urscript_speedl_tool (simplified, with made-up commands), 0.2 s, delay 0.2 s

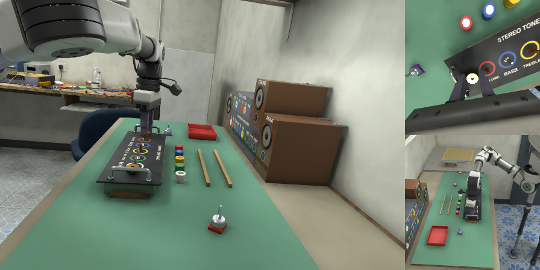R -142 208 708, 0 100 0, -11 0 -99, 29. Base. Camera 272, 3 27 96, 99 -12 0

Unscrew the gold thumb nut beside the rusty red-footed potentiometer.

speedl(in_tool([0.000, 0.000, 0.000, -0.01, 0.00, 1.46]), a=5)
rq_move(189)
set_base([0.000, 0.000, 0.00])
